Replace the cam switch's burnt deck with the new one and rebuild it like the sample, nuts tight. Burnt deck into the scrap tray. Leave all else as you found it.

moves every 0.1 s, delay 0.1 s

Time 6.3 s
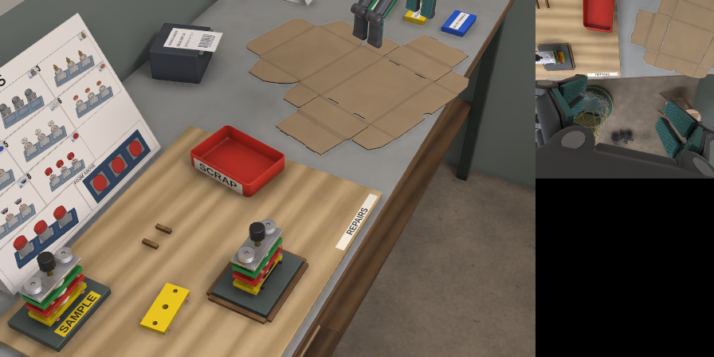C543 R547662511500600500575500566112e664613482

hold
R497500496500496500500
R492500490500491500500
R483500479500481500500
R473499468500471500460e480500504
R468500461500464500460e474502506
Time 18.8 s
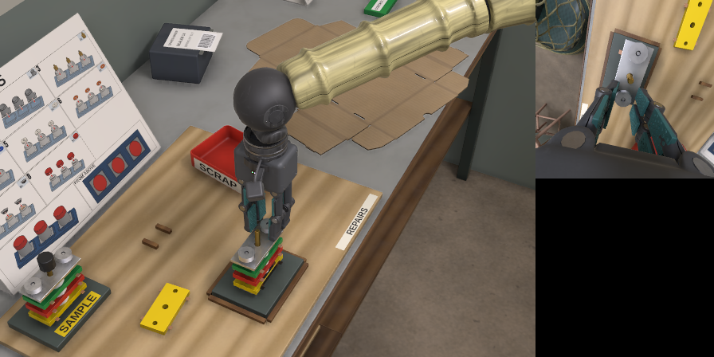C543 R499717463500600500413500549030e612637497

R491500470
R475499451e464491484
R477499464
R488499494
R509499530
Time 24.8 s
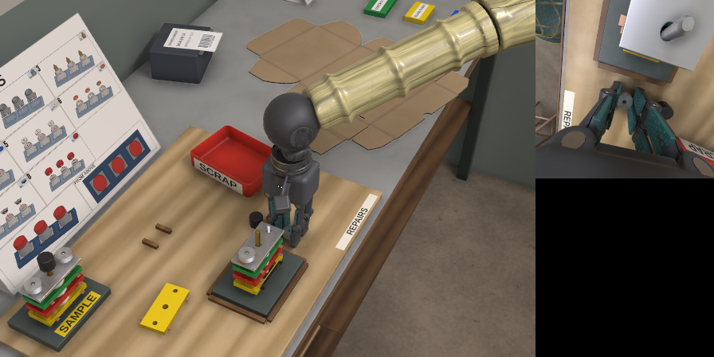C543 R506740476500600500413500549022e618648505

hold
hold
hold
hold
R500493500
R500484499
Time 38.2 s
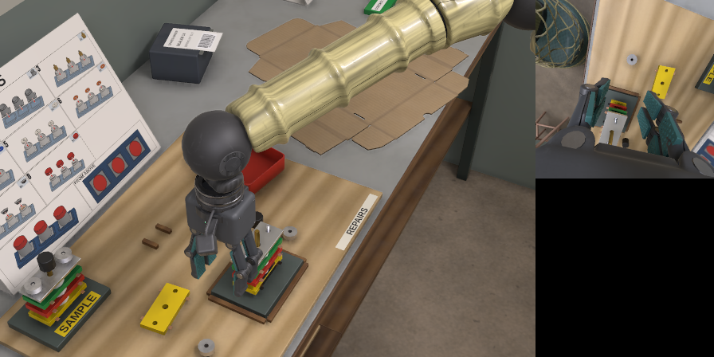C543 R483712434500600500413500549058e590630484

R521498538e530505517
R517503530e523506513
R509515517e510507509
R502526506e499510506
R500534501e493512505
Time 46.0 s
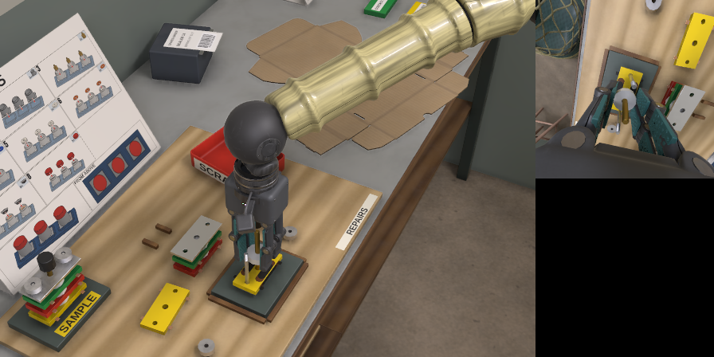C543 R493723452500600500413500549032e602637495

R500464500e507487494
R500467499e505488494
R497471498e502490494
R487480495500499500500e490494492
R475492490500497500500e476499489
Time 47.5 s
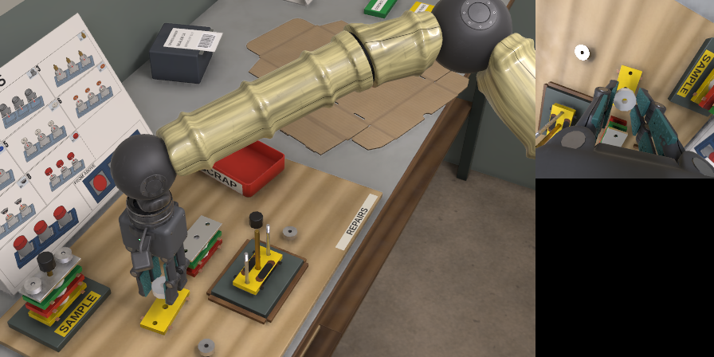C543 R457730438500600500408500539032e567645479

R501510500
hold
R500500500
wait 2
R500504499
R500508498
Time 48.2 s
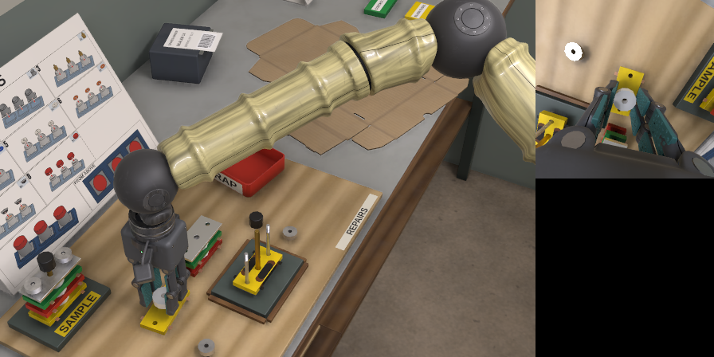C543 R457734438500600500408500539032e566647479

R499508499
R500506500
R500504500
R500502500500500500516
R500501499
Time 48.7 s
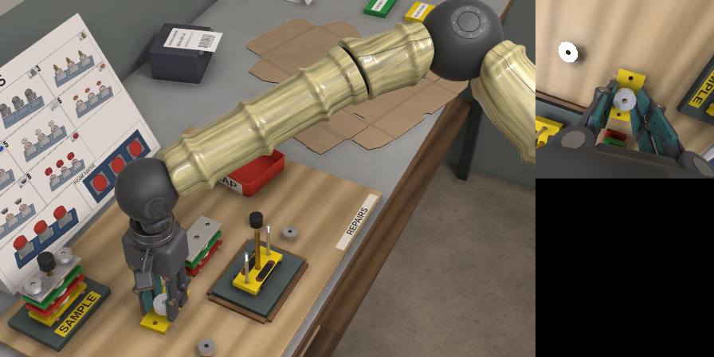C543 R456737437500600500408500539032e565648479

hold
R500500500
hold
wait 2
R500493500
R501483500e503494499
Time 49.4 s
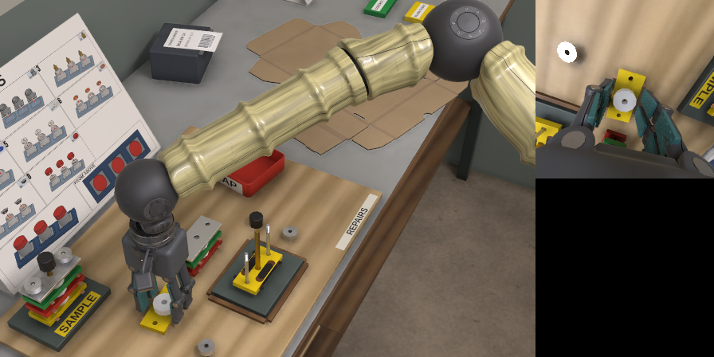C543 R456738437500600500408500539048e565649479

R504469501e508488500
R508459503500500500510e513482500
R515455505e520478502
R523457509500501500500e528478506
R533465513500503500500e535479511
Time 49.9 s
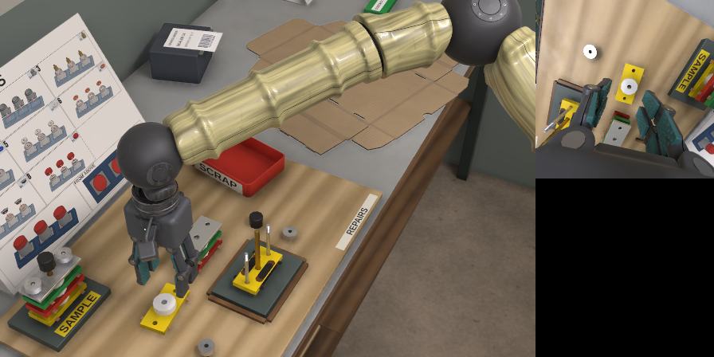C543 R460720439500600500408500539059e572641479

R540474516500504499500e540482515
R545484519500505499500e544487518
R546493519500505499500e545492519
R543505518500505499500e540497518
R536517515500504499500e531503516
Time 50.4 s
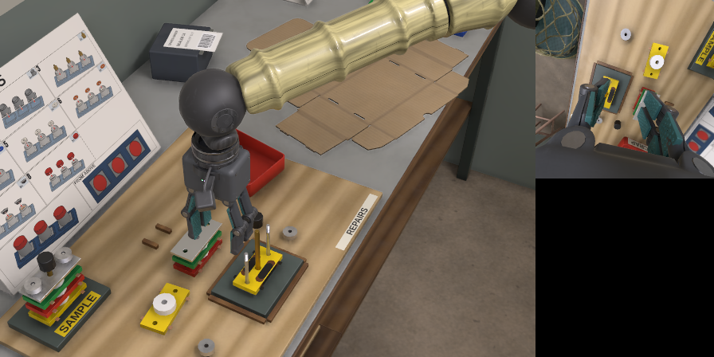C543 R482708448499600500411499546058e594632488

R522533509e516511514
R510544504e501516511
R502546501e493517508
R500539500e491515506
R500527500
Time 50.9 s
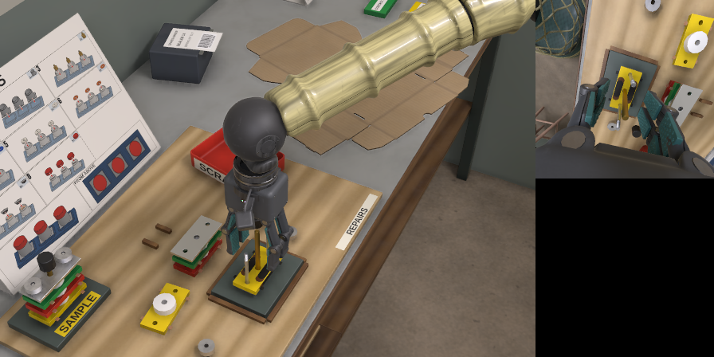C543 R493726452500600500413500549058e601638495

R501516500
R500507499
hold
hold
R500500500500500500475
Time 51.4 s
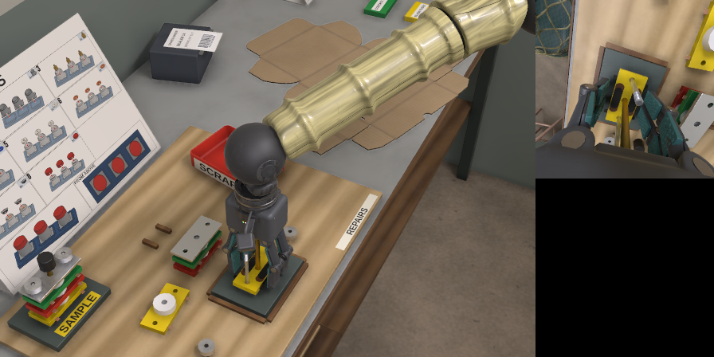C543 R493734452500600500413500549058e599641496

hold
hold
hold
hold
hold
R500492500
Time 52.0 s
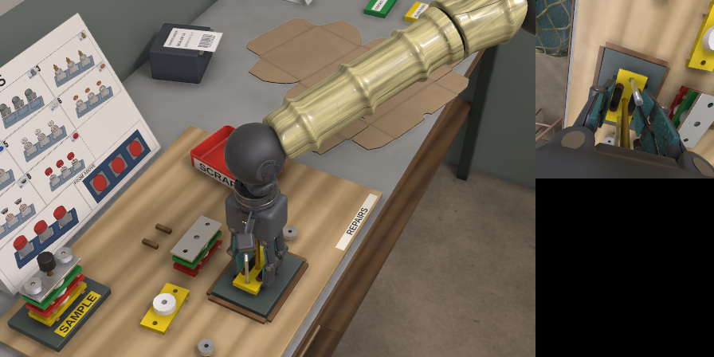C543 R493734452500600500413500549041e599641496

R500482500
R500472499e507491497
R500466499e508490496
R500464500e508487495
R500463500e508486494
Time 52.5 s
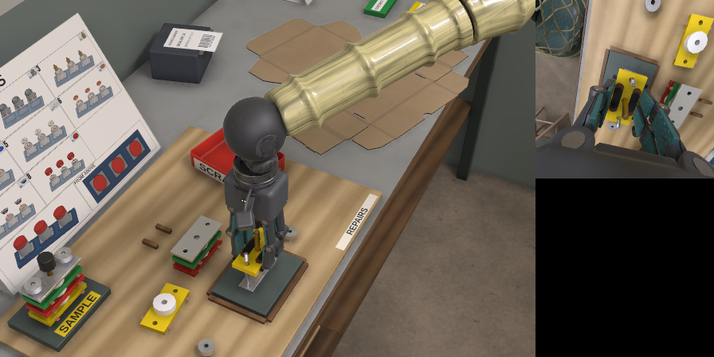C543 R493721452500600500413500549041e602637494

R500463500e507486494
R499466504500501500500e507489495
R497473517500502500500e507494499
R496484532500502500500e507501503
R493493545500503500500e506507507
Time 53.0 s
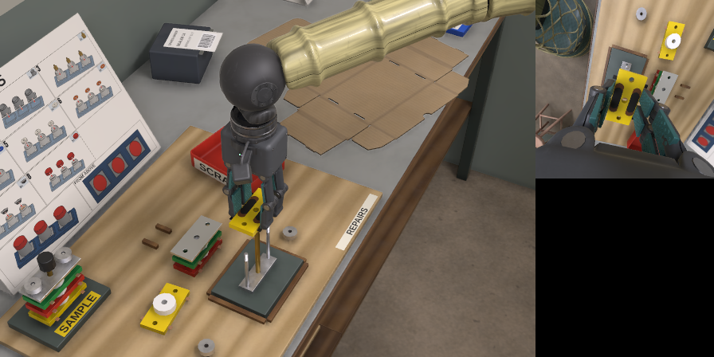C543 R492703457500600500414500551041e606631492

R492498552500504500500e504511508
R491500554500505500500e502511508
R492500554501505500500e500510507
R492500554501504500500e498510506
R491501554501504500500e496512505
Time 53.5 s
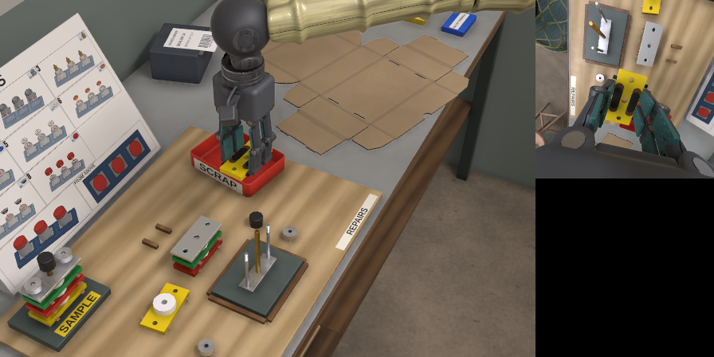C543 R488702486500600499418501557041e608636496

R491505554501505501500e494513505
R492511553501505501500e493515506
R493522548501504500500e491518507
R493533540501503500500e490521508
R495543528e493522508
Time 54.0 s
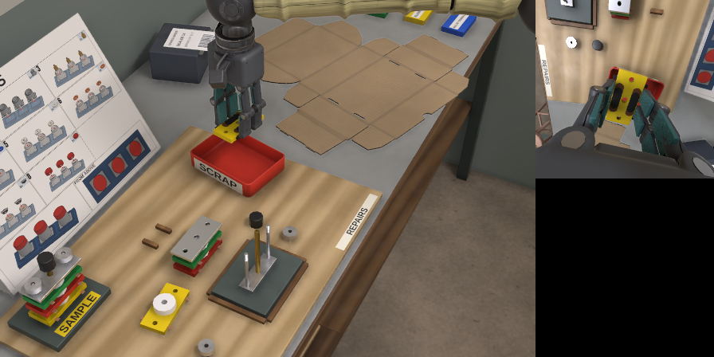C543 R484710514500600499423501564041e604644499

R497546517e495522508
R499535507e498516506
R499522502e499510504
R500510499
R500503499
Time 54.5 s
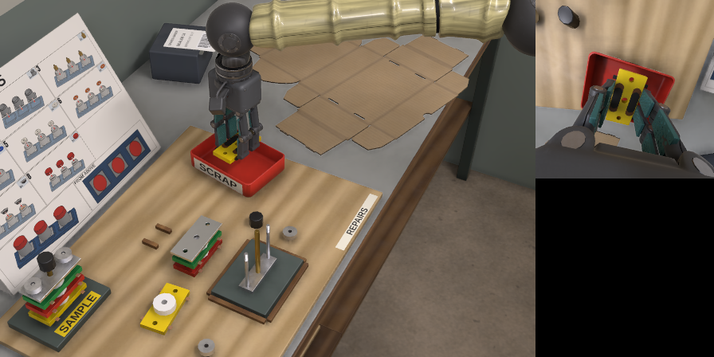C543 R483728521500600500423500564041e601654503

R500500500
hold
R500501500
R500505500
R500511500
R500518500
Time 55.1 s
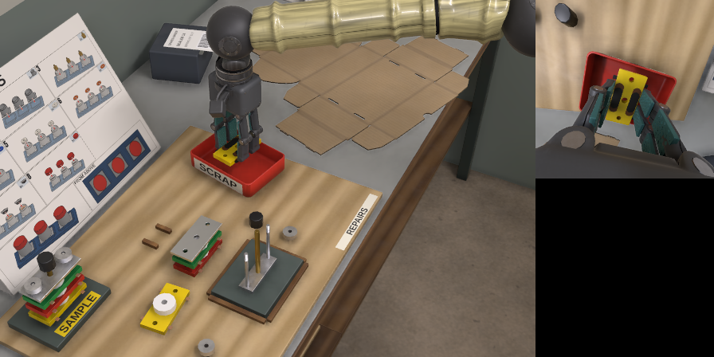C543 R483729521500600500423500564041e601655503

R500522500
R500518500
R500510499
R500504499
R500502500500500500513
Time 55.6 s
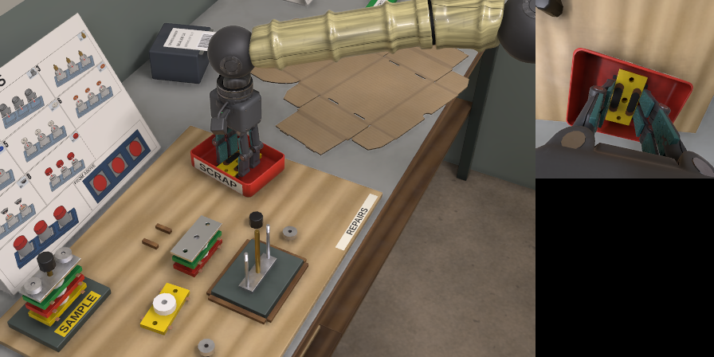C543 R483738521500600500423500564041e601658504

hold
hold
hold
hold
hold
R500492499e502501501
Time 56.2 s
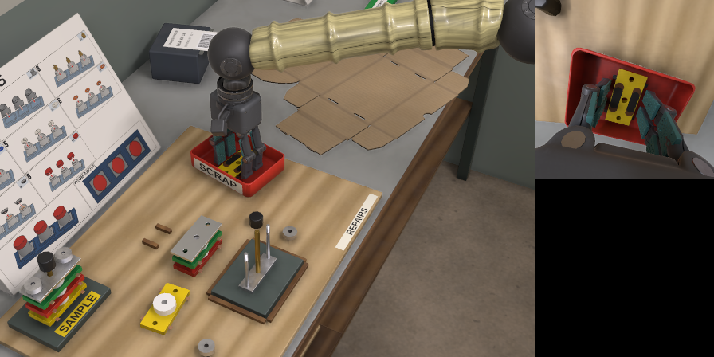C543 R483739521500600500423500564054e600658504

R500483499
R500474499
R498471496500500500504
R495480486500499500500
R492492474500497500500
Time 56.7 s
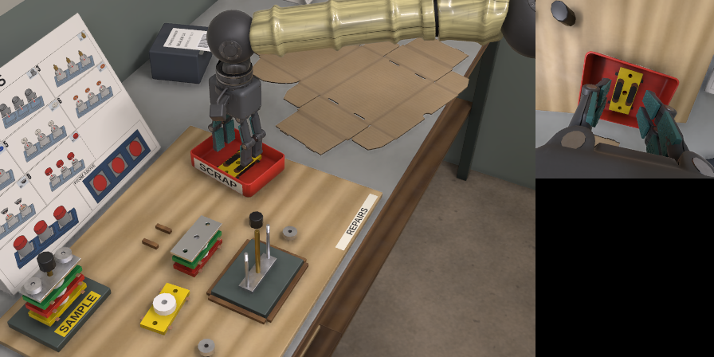C543 R483729521500600500423500564057e601655503

R488498461500496500500e491495494
R485499452500495500500e487495493
R484500448500494500500e483493490
R483500447500495500500e482493489
R484500448500495500500e481494488
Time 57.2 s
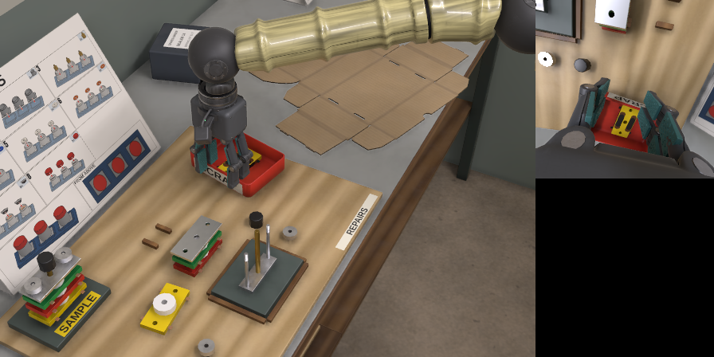C543 R476727499500600500418500558058e595650499

R484499448500494500500e480494487
R484499448499495500500e478496486
R484500448499495500500e477496485
R484501448500495500500e476496484
R484500449500495500500e476496483
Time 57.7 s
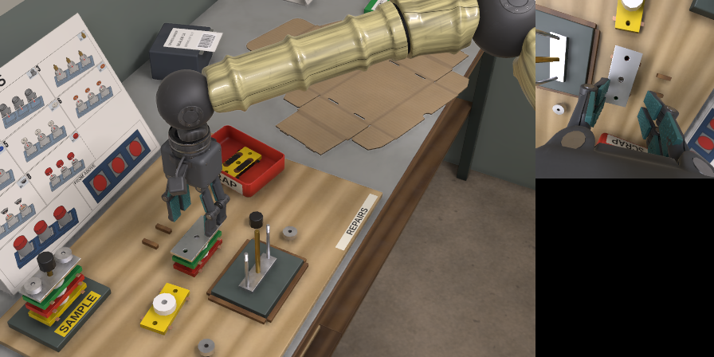C543 R467727470500600500413500549058e584647491

R484499448499494500500e475497482
R485501449499494500500e475498481
R487505455500496500500e477500483
R489509464500497500500
R493513479
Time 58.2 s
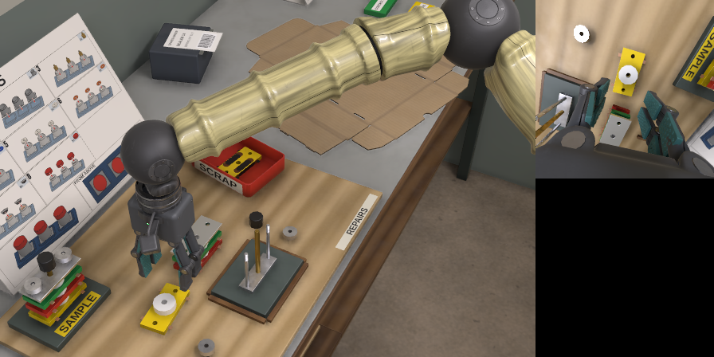C543 R458728443500600500409500541058e570645481

R497515492
R500509499
hold
R500499500
hold
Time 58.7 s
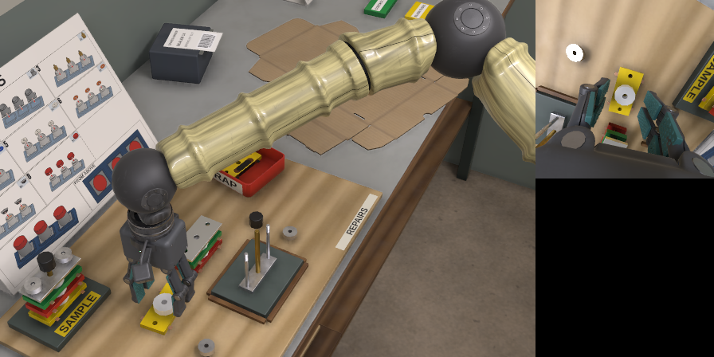C543 R457733437500600500408500539058e566647479

R500501500
R500507500
R500513500
R500516499e497510503
R500513500
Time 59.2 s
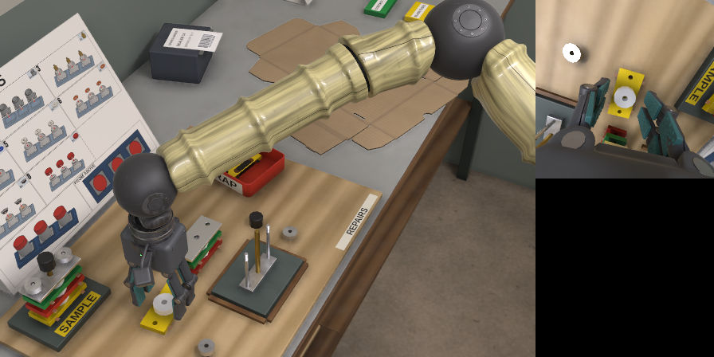C543 R456736437500600500408500539058e565648479

R500508500
hold
hold
R500500501500499500475
hold
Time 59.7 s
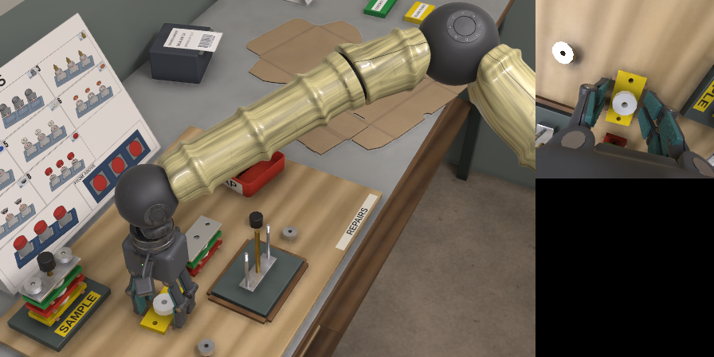C543 R456740437500600500408500539058e564651480

hold
hold
hold
hold
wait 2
R500492499
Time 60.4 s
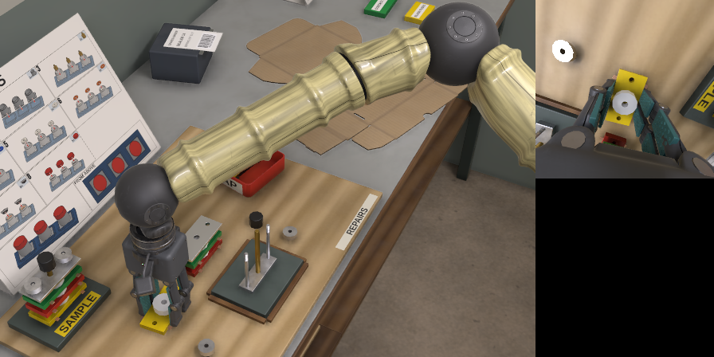C543 R456740437500600500408500539041e564651480

R501482499
R503468501e509486499
R506457502e513482500
R513452505e520478502
R521454508500501500500e526477505
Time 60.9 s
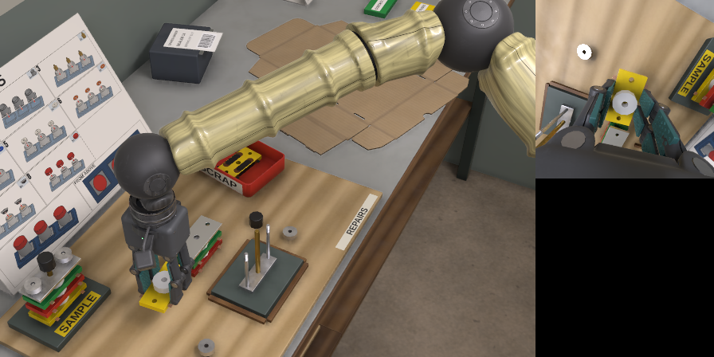C543 R458724438500600500408500539041e568645479

R531461513500502500500e534478511
R539470516500504499500e540481515
R545481518500505499500e544486517
R547489519500505499500e546490518
R544495519500505499500e543493517
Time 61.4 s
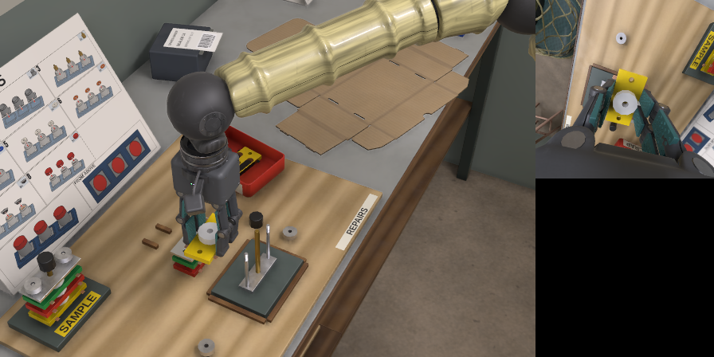C543 R478708446499600500410499544041e588633486

R538500516500504499500e537496515
R525506510500503499500
R512509505
R503507501
hold
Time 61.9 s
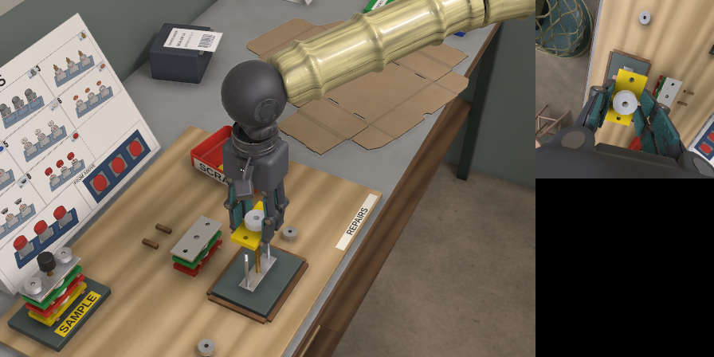C543 R493709452500600500413500549041e605632492

hold
hold
R500502500
R500503500
R500504500
R500505500
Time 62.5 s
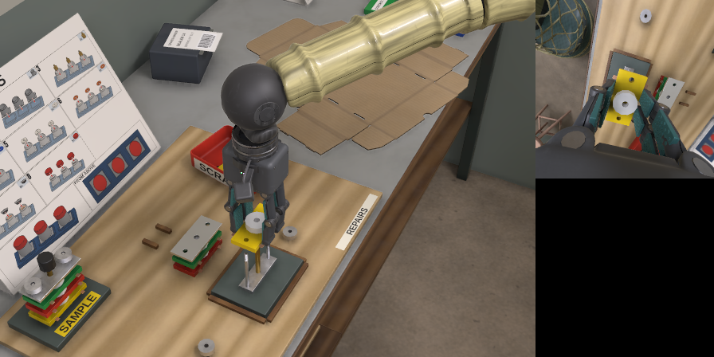C543 R493710452500600500413500549041e605632492

R500505500
R500504500
R500504499
R500505499
R500505500
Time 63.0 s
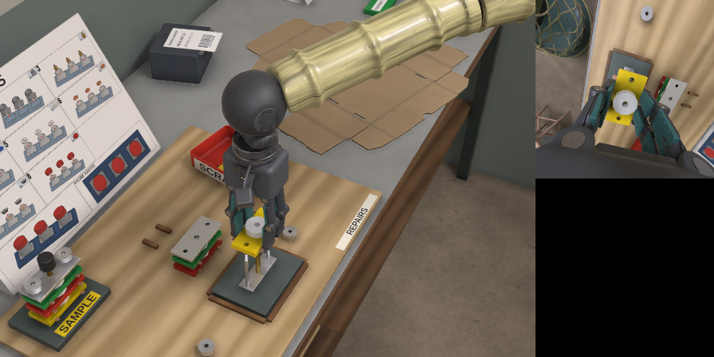C543 R493713452500600500413500549041e604633493

R500505500
R500505500
R500504500
R500502499
R500501499
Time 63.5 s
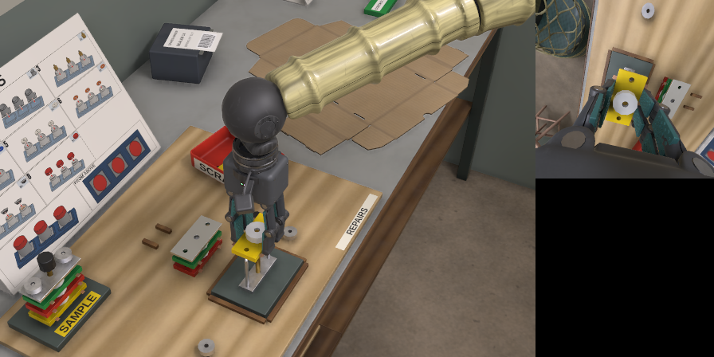C543 R493716452500600500413500549041e604634493

hold
hold
R500507500e500507504
R500514500
R500522500
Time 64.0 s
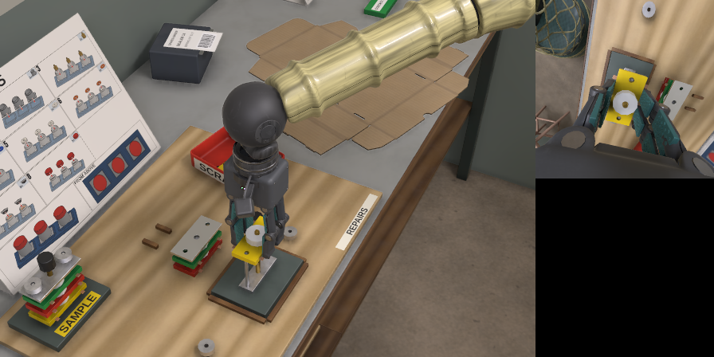C543 R493718452500600501413500549041e603635494

R500525500
R500527500
R500525500e495513506
R500520500e496512505
R500513500
